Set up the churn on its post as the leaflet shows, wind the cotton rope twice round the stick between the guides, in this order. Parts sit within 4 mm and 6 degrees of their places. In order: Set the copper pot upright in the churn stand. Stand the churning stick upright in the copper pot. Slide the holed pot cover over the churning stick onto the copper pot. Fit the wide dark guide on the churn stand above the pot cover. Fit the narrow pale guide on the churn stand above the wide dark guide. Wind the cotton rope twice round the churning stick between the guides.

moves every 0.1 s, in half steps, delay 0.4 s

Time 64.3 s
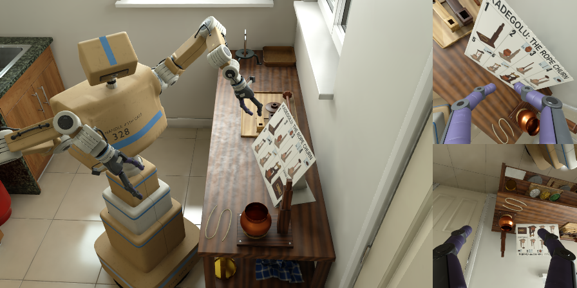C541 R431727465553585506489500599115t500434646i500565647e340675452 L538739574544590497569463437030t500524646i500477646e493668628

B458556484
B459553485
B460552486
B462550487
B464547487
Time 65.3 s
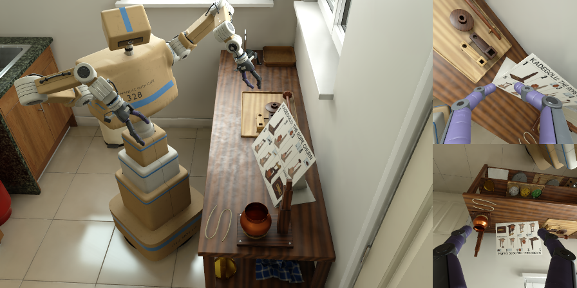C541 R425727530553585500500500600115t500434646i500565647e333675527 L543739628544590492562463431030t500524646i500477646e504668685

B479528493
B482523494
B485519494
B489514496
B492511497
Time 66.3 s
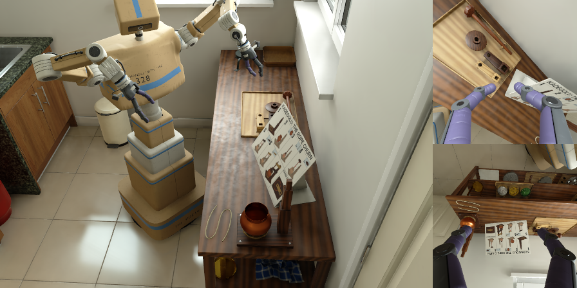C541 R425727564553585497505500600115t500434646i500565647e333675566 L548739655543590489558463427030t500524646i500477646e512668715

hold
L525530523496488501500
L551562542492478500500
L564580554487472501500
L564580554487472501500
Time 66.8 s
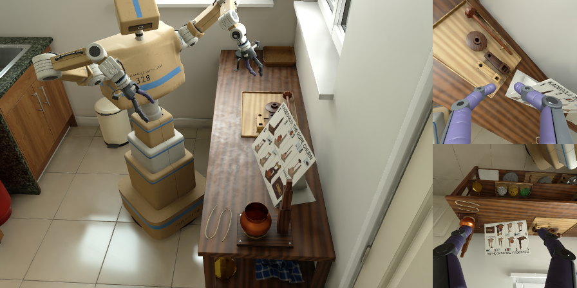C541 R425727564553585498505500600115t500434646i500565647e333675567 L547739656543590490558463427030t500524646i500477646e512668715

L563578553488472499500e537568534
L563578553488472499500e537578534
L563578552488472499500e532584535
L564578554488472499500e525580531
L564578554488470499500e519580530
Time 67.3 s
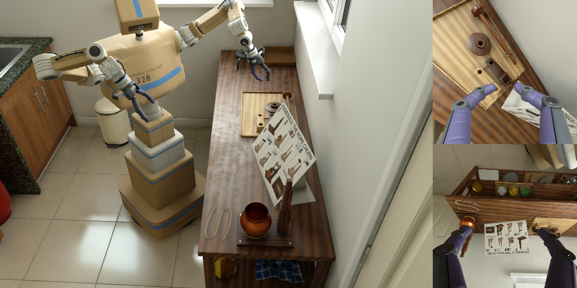C541 R425727564553585498505500600115t500434646i500565647e333675567 L559754665544589491570460441031t500524646i500477646e519678722

L565578552488470499500e514578526
L564580554488472499500e509568521
L564578554488472499500e505556514
L563574552488472499500
L558572548488474499500
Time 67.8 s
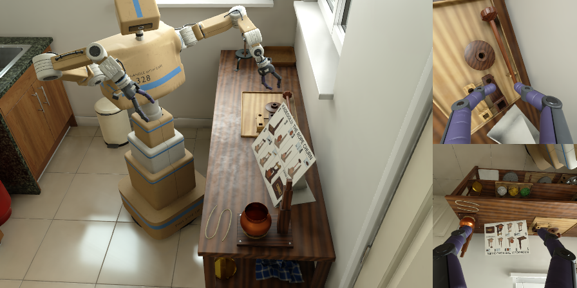C541 R425727565553585498505500600115t500434646i500565647e333675567 L576775678545589493582455465031t500524646i500477646e526698731

L536544530492484498500
L513514514
L502496501499498498500
L498494499
L497500495
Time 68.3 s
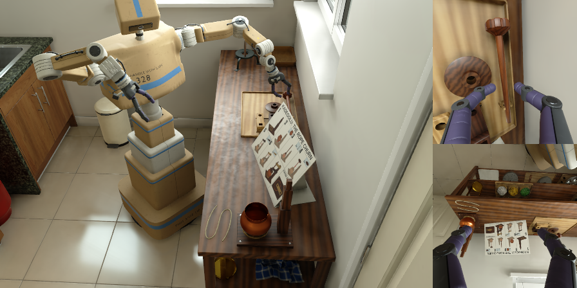C541 R425727565553585498505500600115t500434646i500565647e333675567 L592795691546589496588454491031t500524646i500477646e528712733

L503516474499500504500
L507534450500498506500
L510544438502498509500
L510546445502498507500
L513542466
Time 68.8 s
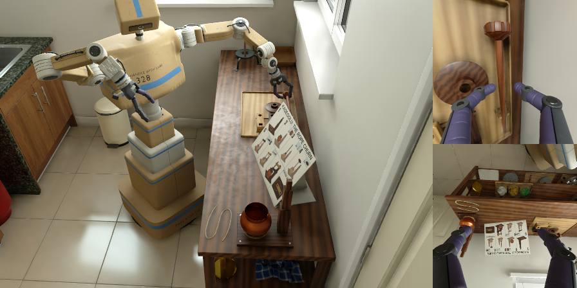C541 R425727565553585498505500600115t500434646i500565647e333675567 L594798693547588496588453494031t500524646i500477646e528713732

L514540485500500500500
L508522500
hold
hold
Lt500496500i500504500
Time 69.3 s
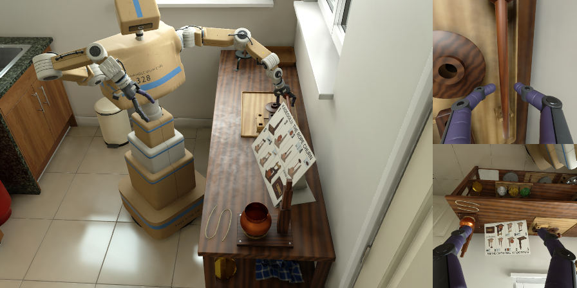C541 R425727564553585498505500600115t500434646i500565647e333675567 L598809680541591498591459495031t500524646i500477646e529720712

hold
Lt500496500i500504500
Lt500496500i500504500
Lt500496500i500504500
Lt500496500i500504500
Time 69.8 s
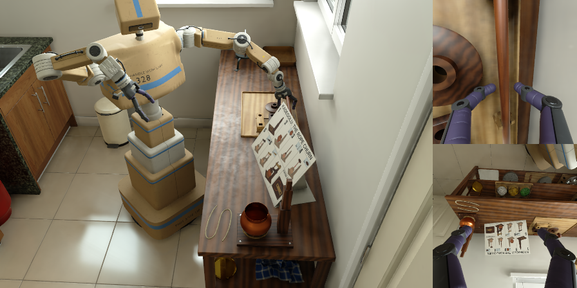C541 R425727565553585498505500600115t500434646i500565647e333675567 L599813680541591498591459495029t500523646i500477646e529723709

Lt500496500i500505500
Lt500501500i500501500
Lt500491496i500514494
Lt500481491i500527486
Lt500474486i500536478
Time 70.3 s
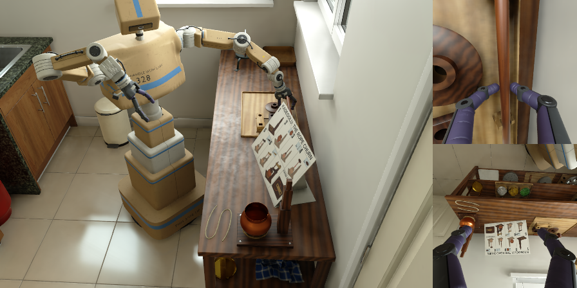C541 R425727565553585498505500600115t500434646i500565647e333675567 L599813680541591498591459495017t500516646i500483646e529723709

Lt500476487i500535479
hold
hold
hold
hold
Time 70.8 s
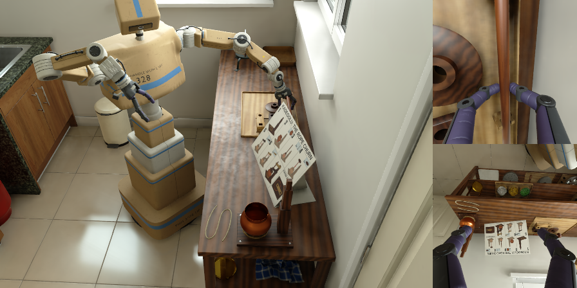C541 R425727565553585498505500600115t500434646i500565647e333675567 L599813680541591498591459495011t500514645i500486646e529723709

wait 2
L496464501
L496430501498500501500
L492404498491502504500
L487394493483502504500
L485388488476504504500
L483384487472504505500
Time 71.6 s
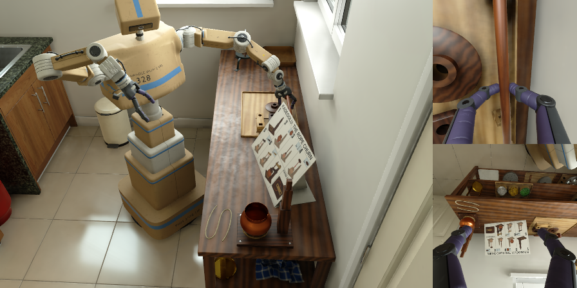C541 R425727565553585498505500600115t500434646i500565647e333675567 L599809680541591497591458495011t500513645i500486646e529722710

L483384485471504507500
L483382485469504507500
L482380483469504507500e487460534
L481382485469504507500
L484380483469504507500
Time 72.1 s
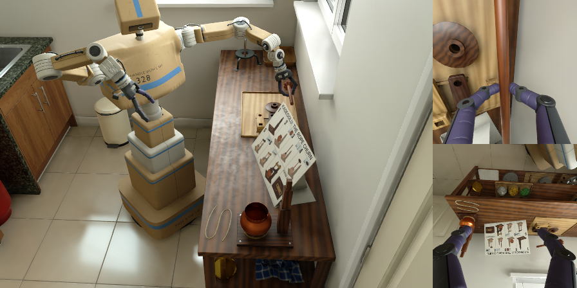C541 R425727565553585498505500600115t500434646i500565647e333675567 L596782677538590479592461500011t500513645i500486646e529709725

L482380483469506507500
L482382483469506507500
L479384478469504507500
L471392470471504507500
L463400459471504507500
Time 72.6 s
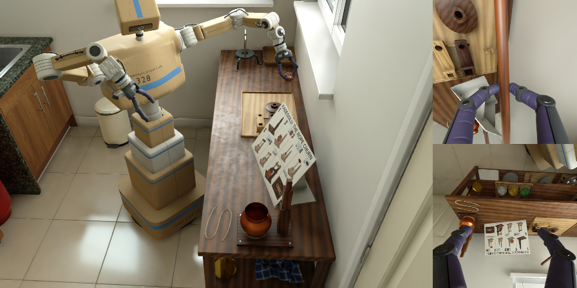C541 R425727565553585498505500600115t500434646i500565647e333675567 L593753672533583455594466507011t500513645i500486646e526700735

L454412445469504507500
L447424434470504505500
L437440424474504506500
L434456419476504504500
L430468412476504504500
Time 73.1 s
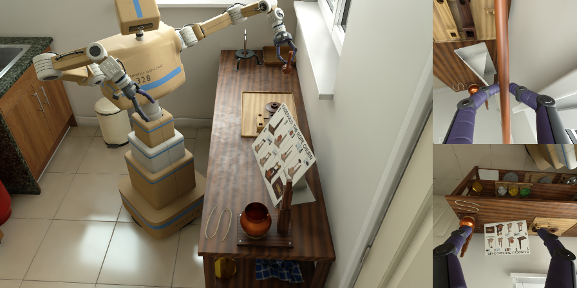C541 R425727565553585498505500600115t500434646i500565647e333675567 L586725664527570433596474511011t500513645i500486646e524694736

L427476409476504504500e504512499
L427480409478504505500
L427480409479504503500
L427482409479504503500
L429480409478504505500
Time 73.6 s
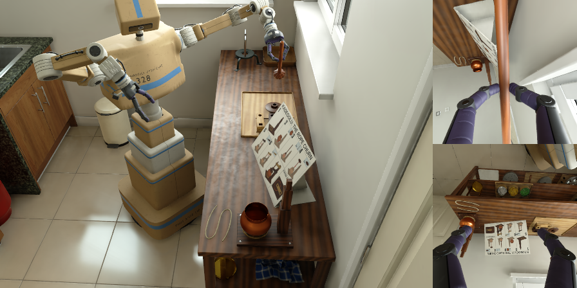C541 R425727565553585498505500600115t500434646i500565647e333675567 L571713643522554419597481514011t500513645i500486646e524697739

L429480409480504505500
L427480409479504503500
L427480409479504503500
L429480409478502505500e506496437
L431480410478502505500
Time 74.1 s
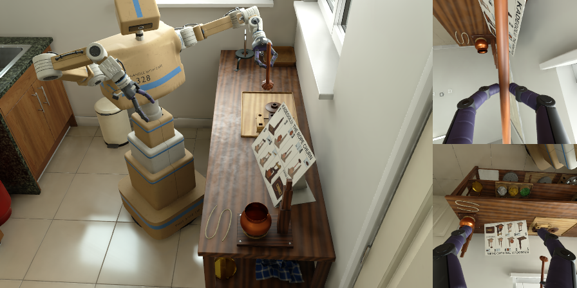C541 R425727565553585498505500600115t500434646i500565647e333675567 L554708619518539410598487514011t500513645i500486646e526699734

L430480412479502503500
L428482411481504503500
L429480409481504503500
L429480409479502503500
L430480412479502503500e482512411
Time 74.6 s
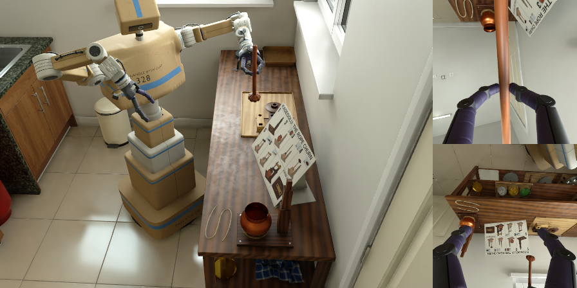C541 R425727564553585497505500600115t500434646i500565647e333675567 L536704595515524404599493513011t500513645i500486646e528698719

L432482412479502503500e476514411
L435482417481502503500e470514409
L458488448487500501500
L484492483
hold
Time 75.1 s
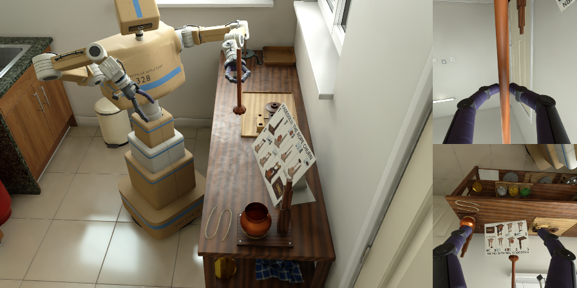C541 R425727564553585497505500600115t500434646i500565647e333675567 L518699571512507401599498511011t500513645i500486646e526701698

L502498507498500499500
hold
L499498502
hold
Lt500477489i500536478
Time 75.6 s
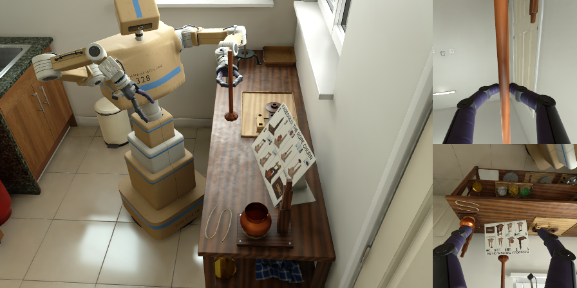C541 R425727564553585498505500600115t500434646i500565647e333675567 L511697562511500401599499511011t500513645i500486646e521702686

L501496504
hold
L503498505
L501498504
hold
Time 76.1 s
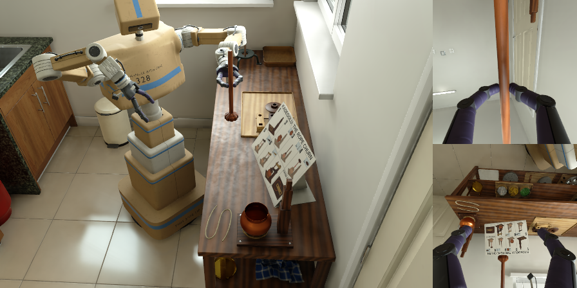C541 R425727564553585498505500600115t500434646i500565647e333675567 L511697562511500401599499511011t500513645i500486646e522703686

hold
B501499501
B505494503
B510487505
B517480508
B523473511
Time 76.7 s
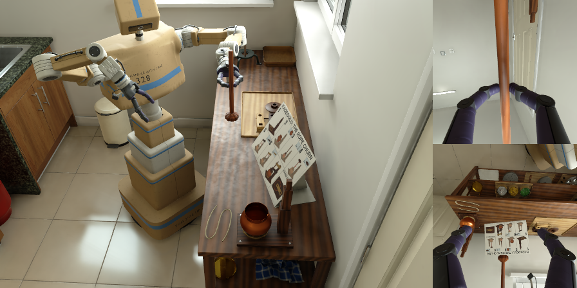C541 R425727564553585498505500600115t500434646i500565647e333675567 L512697562511500401599499511011t500513645i500486646e522703686

B528467514
B532461517
B537455519
B541451521
B545448523
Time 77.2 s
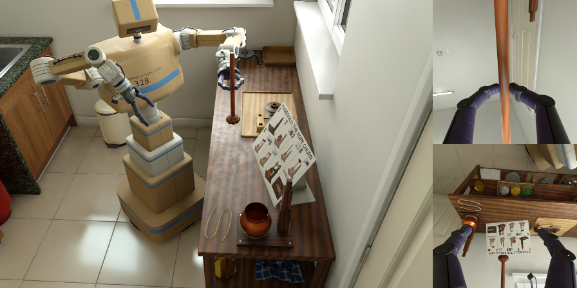C541 R426727555553585499503500600115t500434646i500565647e334675555 L513697555513500401599499513011t500513645i500486646e520703679

B546447523
B549443524
B549442524
B548443524
B547445524
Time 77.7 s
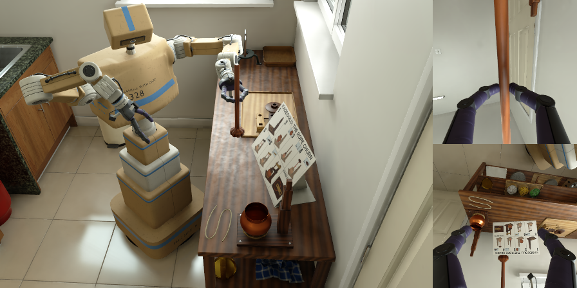C541 R430727528553585502496499600115t500434646i500565647e338675522 L516697533520500402598499520011t500513645i500486646e515703658

B545447523
B543450522
B540453520
B536457518
B532462516
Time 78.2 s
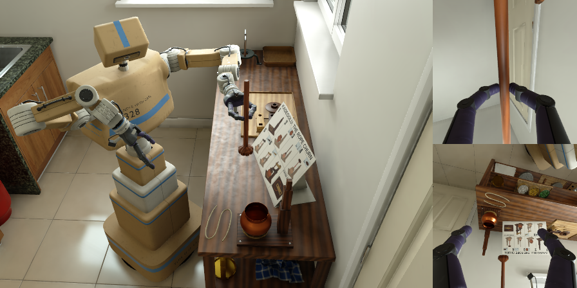C541 R438727493552585507488499599115t500434646i500565647e347675479 L523697506528500404596499528011t500513645i500486646e512703630

B527468514
B521475511
B515481508
B509489504
hold
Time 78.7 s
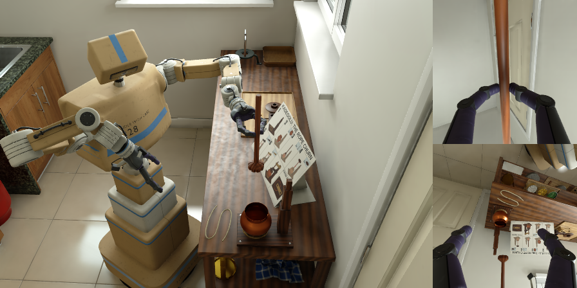C541 R446727466552585511481499598115t500434646i500565647e356675446 L531697485535500406594499535011t500513645i500486646e511703608

hold
hold
hold
hold
hold
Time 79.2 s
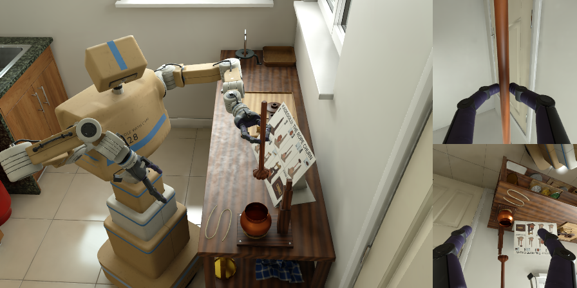C541 R450727457552585512478500598115t500434646i500565647e360675435 L534697478537500407593499537011t500513645i500486646e511703601

hold
hold
L499538504
L498582506
L498608506499500502500
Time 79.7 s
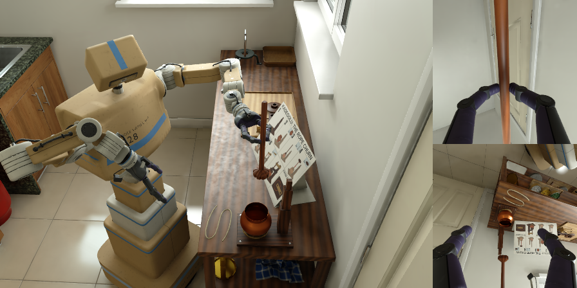C541 R450727457552585512478500598115t500434646i500565647e360675435 L534697478537500407593499537011t500513645i500486646e511703600

L497606505e503562503
L497606505e500560500
L497604505500500500500e497560495
L497604505
L497602505
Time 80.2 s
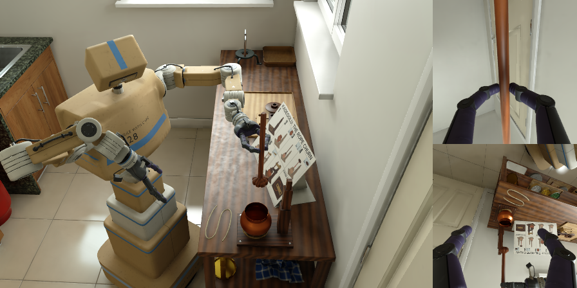C541 R450727457552585512478500598115t500434646i500565647e360675435 L534711478537500407593500537011t500513645i500486646e512711601

L497602503499502502500
L497594503
L499592504e484554483
L499586504e483548479
L498584501
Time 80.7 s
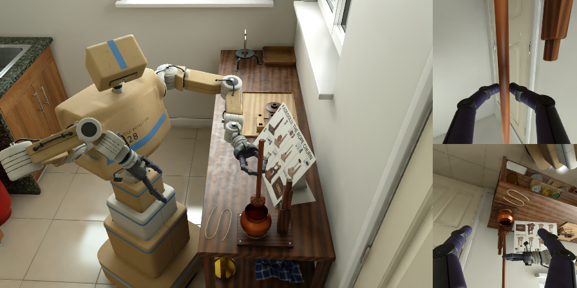C541 R450727457552585512478500598115t500434646i500565647e360675435 L534738479537501407593500537011t500513645i500486646e511727600

L497586503
L499574504
L499562504
L499544502500498500500
L498532501
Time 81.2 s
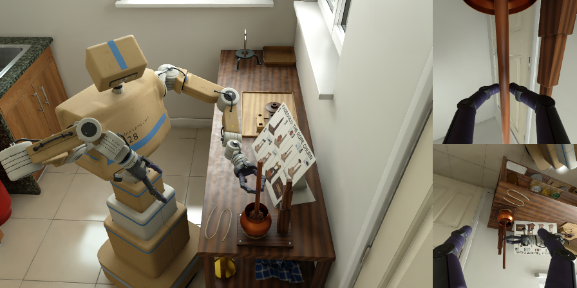C541 R450727457552585512478500598115t500434646i500565647e360675435 L533762479536501407593501536011t500513645i500486646e507740597

L498514501
L499504504
hold
hold
L499500504
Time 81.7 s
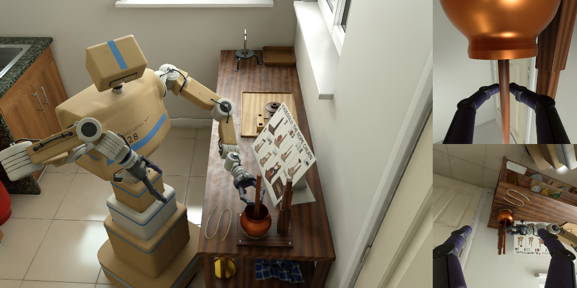C541 R450727457552585512478500598115t500434646i500565647e360675435 L533777479537501407593501537011t500513645i500486646e502750593

L499496504
L498496506
L500498508
L498500506
L499502504
L499504504502500501500
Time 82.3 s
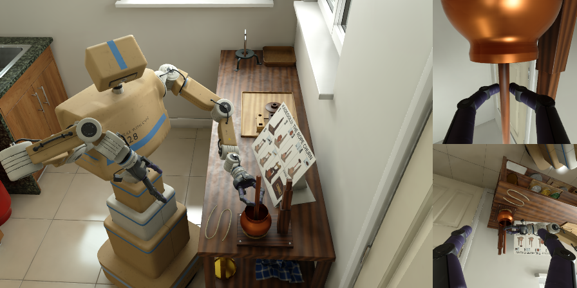C541 R450727457552585512478500598115t500434646i500565647e360675435 L533778479537501407593501537011t500513645i500486646e501750593

Lt500482492i500528485
Lt500494497i500510496
Lt500501500i500499500
Lt500503500i500497500
Lt500505500i500496500
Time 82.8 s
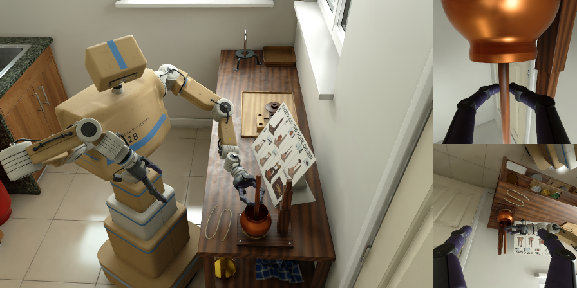C541 R450727457552585512478500598115t500434646i500565647e360675435 L533778479537501407593501537011t500513645i500486646e502750593

Lt500507500i500494500
hold
L498494501
Lt500503501i500497501
L498490501
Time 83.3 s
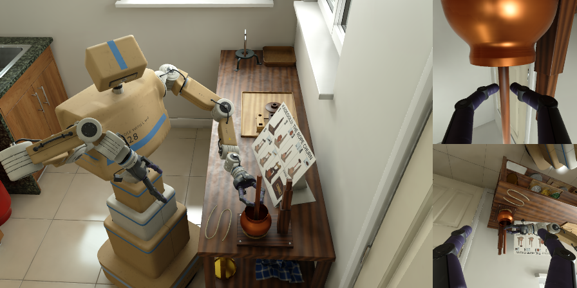C541 R450727457551585512478500598115t500434646i500565647e360675435 L533779480537502407593501537020t500518645i500481646e502751594

L497484503
L494478515t500501500i500499500
L491476529
L485476550e519478544
L483474566501498502500t500505500i500495500
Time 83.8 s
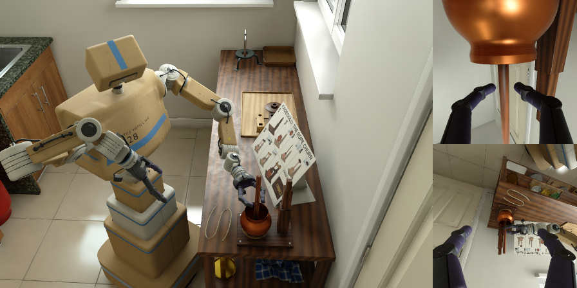C541 R450727457552585512478500598115t500434646i500565647e360675435 L533778479537502407593501537032t500524646i500476647e502750594

L497468582508492508500t500513500i500487500
L514460590517484515500
L529454596522480518500
L537454596526478519500e518420581
L541452597528476520500e511410575
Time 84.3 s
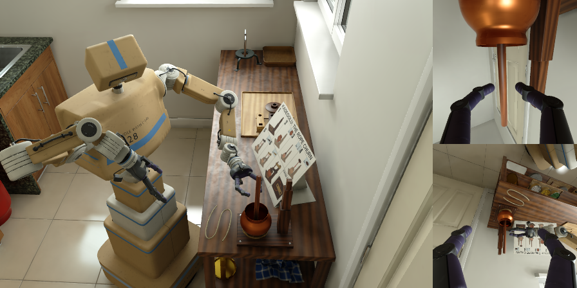C541 R450727457552585512478500598115t500434646i500565647e360675435 L530772490538504408592502538038t500528646i500473647e506746603

L541452595527476522500e503410567
L543452598527474522500e497412553
L542456592528476520500e497418534
L529470561519482513500
L513486528
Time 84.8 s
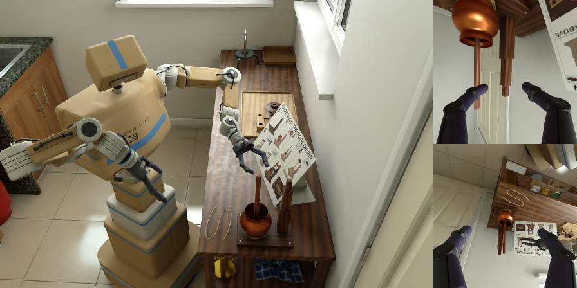C541 R450727457551585512478500598115t500434646i500565647e360675435 L539762514552529420583506556058t500538646i500463647e511729625

L503496505
hold
B500500501
B500504508
B498512520
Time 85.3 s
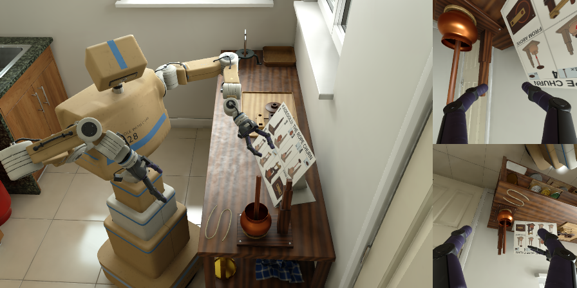C541 R450727457551585512478500598115t500434646i500565647e361675435 L546756530558545432573506568058t500538646i500463647e510713634

B496522535
B494531550
B493537561
B492542570
B491546576
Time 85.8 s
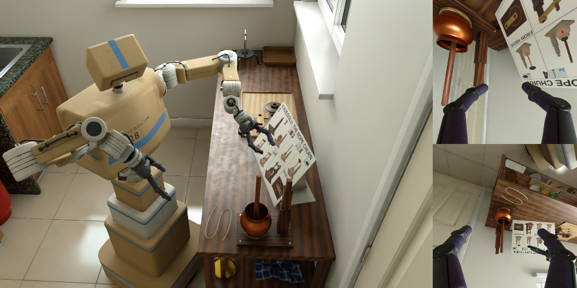C541 R454727461551585514475499597115t500434646i500565647e364675436 L548756537561546435571506571058t500538646i500463647e509713638

B490547578
B490546577
B490544573
B492538563
B494531551
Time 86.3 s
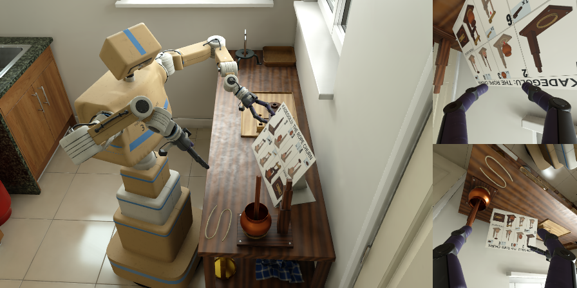C541 R482727497546585525453500588115t500434646i500565647e398675450 L555756593574546451553506585058t500538646i500463647e495713679

B496523538
L498496493 B498514523
hold
hold
hold
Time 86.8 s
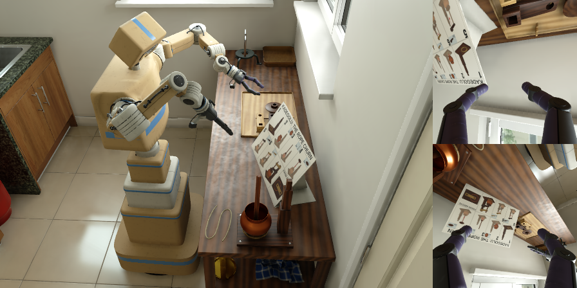C541 R499726538540585534435500576115t500434646i500565647e430675473 L549756647583546468532507594058t500538646i500463647e470713719

hold
hold
L512524526503496505500
L524552550503492511500
L531568562505490514500
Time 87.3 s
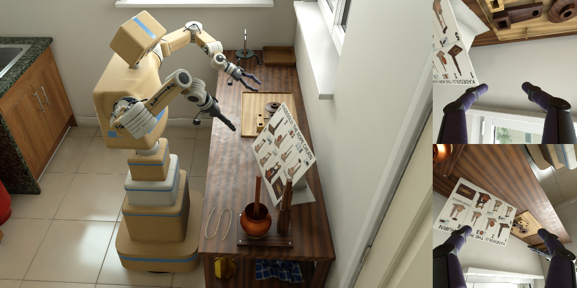C541 R501727542539585536433500574115t500434646i500565647e435675478 L548756653584546471530506595058t500538646i500463647e465713725

R498498499 L533568564505488514500
L533566564507488512500
L531564562507490512500
L531566562505490514500
L531568564505488514500e517514482
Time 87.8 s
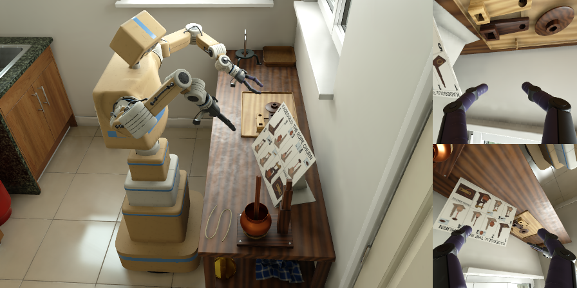C541 R501727542539585536433500574115t500434646i500565647e435675478 L553767663582553477524506597058t500538646i500463647e464716726

L531566564507488514500
L531562562507488512500
L531566564505488514500
L530562559505490512500
L517538538504494507500
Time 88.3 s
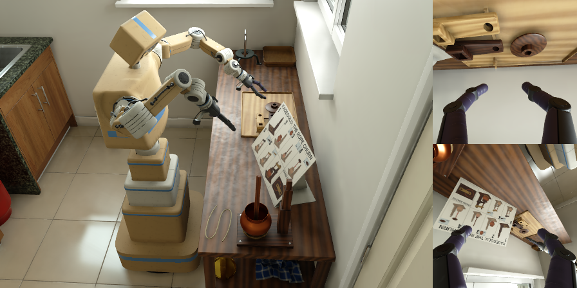C541 R501727542539585536433500574115t500434646i500565647e435675478 L562785679576563487514503599058t500538646i500463647e466721723

hold
hold
hold
L513520499
L526544496
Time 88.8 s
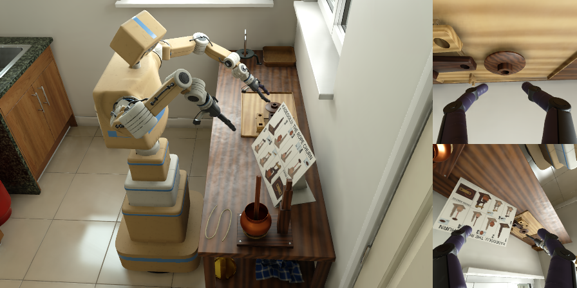C541 R501727542539585536433500574115t500434646i500565647e435675478 L569799693571571495507500600058t500538646i500463647e471726717

L530550495
L530542497500498500500
L528534497
L524528496
L513514497
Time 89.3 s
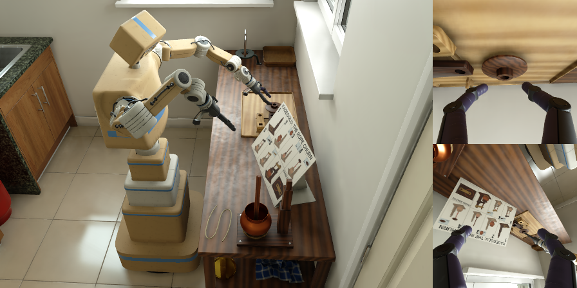C541 R501727542539585536433500574115t500434646i500565647e435675478 L572805692570571495507500600058t500538646i500463647e474729713

hold
L498496501
Lt500495500i500505500
hold
Lt500495500i500505500
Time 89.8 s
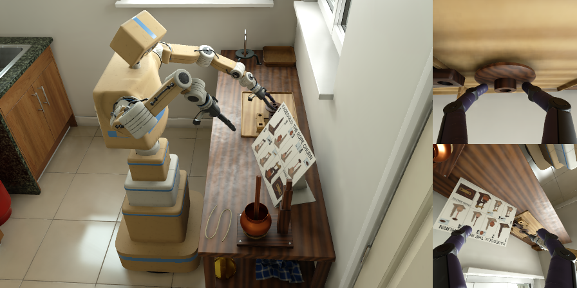C541 R501727542539585536433500574115t500434646i500565647e434675478 L578813692570571496506500600058t500538646i500463647e479737701

Lt500495500i500505500
Lt500495500i500505500
Lt500495500i500506500
Lt500495500i500506500
Lt500495500i500506500
Lt500499500i500502500
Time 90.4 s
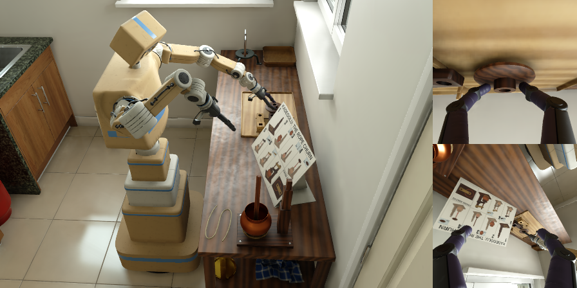C541 R501727542539585536433500574115t500434646i500565647e434675478 L578813692570571496506500600047t500532646i500468647e479737700

Lt500495498i500508497
Lt500490497i500516495
Lt500486495i500521493
Li500519494
Lt500488497i500516495
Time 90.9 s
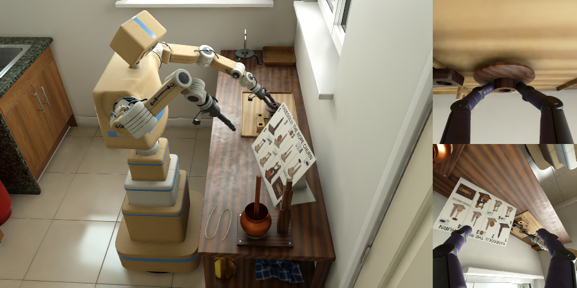C541 R501727542539585536433500574115t500434646i500565647e434675478 L578813692571571496506500600036t500527647i500474647e479737700

Lt500493498i500510497
Lt500494499i500508498
hold
hold
hold
hold
